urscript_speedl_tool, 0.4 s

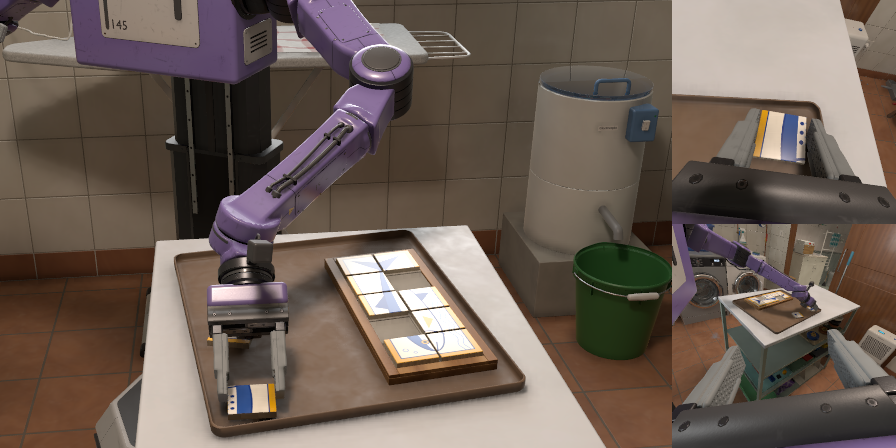R -585 338 1476, 80 23 -56, -47 -34 -81, 94. L -93 613 872, 9 58 -81, -99 0 -11, 54. Camera 643, 0 42 91, 100 -1 0

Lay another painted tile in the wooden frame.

speedl(in_tool([0.000, 0.000, 0.000, 0.00, 0.00, 0.00]), a=5) # right
rq_move(0) # right
speedl(in_tool([-0.086, -0.185, -0.157, 1.16, 0.01, -0.83]), a=5) # left
rq_move(131) # left
